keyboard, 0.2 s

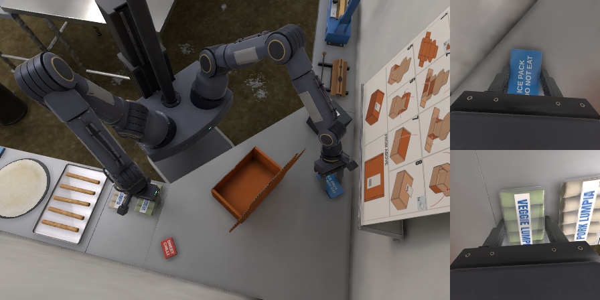R -297 933 226, -2 100 -6, -97 0 25, 69. L 376 930 278, 21 85 -49, -92 0 -40, 57. Base. Camera 948, -2 91 41, 100 2 0

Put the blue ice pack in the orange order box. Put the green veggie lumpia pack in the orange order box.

R> d1 r5 x6 L> r5 x6
